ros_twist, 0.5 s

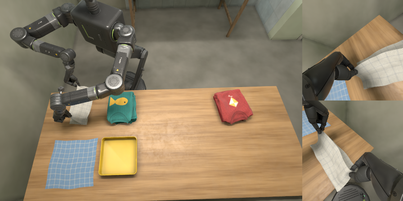R 377 -15 94, -1 46 -89, 78 -55 -29, 0, tips 12 39 125, 17 51 125, 6 45 63, -10 43 56, -22 42 51. L 584 89 102, -13 27 -95, -57 77 29, 0, tips 20 -43 125, 17 -52 126, 6 -45 63, -10 -43 56, -22 -42 51. Base. Camera 638 715 1074, -37 -20 -91, -47 88 -1

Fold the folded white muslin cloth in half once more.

right_twist: {linear: {x: 0.013, y: -0.029, z: -0.059}, angular: {x: 0.06, y: 0.20, z: 0.02}}
right_gripper: {position: 0.000}
right_thumb: {thumb_x: 0.000, thumb_y: 0.000, thumb_z: 0.000}
right_index: {index_x: 0.000, index_y: 0.000, index_z: 0.000}
right_middle: {middle_x: 0.000, middle_y: 0.000, middle_z: 0.000}
right_ring: {ring_x: 0.000, ring_y: 0.000, ring_z: 0.000}
right_little: {little_x: 0.000, little_y: 0.000, little_z: 0.000}
left_twist: {linear: {x: 0.017, y: -0.035, z: -0.063}, angular: {x: 0.12, y: 0.17, z: 0.03}}
left_gripper: {position: 0.000}
left_thumb: {thumb_x: 0.000, thumb_y: 0.000, thumb_z: 0.000}
left_index: {index_x: 0.000, index_y: 0.000, index_z: 0.000}
left_middle: {middle_x: 0.000, middle_y: 0.000, middle_z: 0.000}
left_ring: {ring_x: 0.000, ring_y: 0.000, ring_z: 0.000}
left_little: {little_x: 0.000, little_y: 0.000, little_z: 0.000}
cmd_vel: {linear: {x: 0.000, y: 0.000}, angular: {z: 0.000}}
